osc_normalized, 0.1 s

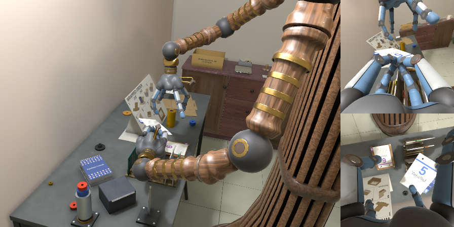R 517 -128 274, -10 12 -99, 80 60 -1, 119, tips 0 -69 179, 143 0 160, 0 69 179, -143 0 160. L 538 40 227, 14 -99 -8, -84 -16 52, 4, tips 0 11 177, 11 1 177, -1 -12 177, -13 -1 177. Base. Camera 263 1052 878, 19 -87 -46, -97 -25 7

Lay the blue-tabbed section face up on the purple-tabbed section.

[0.031, 0.110, -0.005, 0.005, 0.001, 0.146, -0.21, 0.000, 0.000, 0.000, 0.000, 0.000, 0.000, 0.000, 0.000, 0.000, 0.000, 0.000, 0.000, -0.053, -0.036, 0.000, -0.054, 0.085, 0.046, 1.00, 0.000, 0.000, 0.000, 0.000, 0.000, 0.000, 0.000, 0.000, 0.000, 0.000, 0.000, 0.000, 0.000, 0.000, 0.000]
